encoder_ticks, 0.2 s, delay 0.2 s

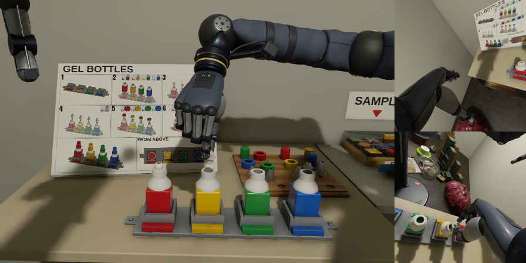R joints 87 32 -81 83 120 -80 -65, 517 -72 154, 0 0 -100, -41 91 0, 4, tips 15 32 124, 16 58 125, 7 44 71, -10 41 63, -21 40 57. L joints 101 53 -67 111 76 -96 54, 523 226 323, 0 0 -100, -100 0 0, 96, tips 15 12 123, 21 -106 124, 4 -106 125, -13 -107 122, -28 -104 102. Torso joints 588. Base. Camera 201 323 351, 62 -72 -31, -75 -66 2
3032,2415,1126,2987,3408,1135,1308,4,15,32,124,16,58,125,7,44,71,-10,41,63,-21,40,57,3192,2654,1282,3308,2911,952,2658,96,15,12,123,21,-106,124,4,-106,125,-13,-107,122,-28,-104,102,588,0,0,2048

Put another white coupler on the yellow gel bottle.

3025,2417,1125,2990,3404,1140,1305,1,16,35,124,16,55,124,7,44,71,-10,41,63,-21,39,58,3192,2654,1282,3308,2911,952,2657,96,15,12,123,21,-106,124,4,-106,125,-13,-107,122,-28,-104,102,588,0,0,2048
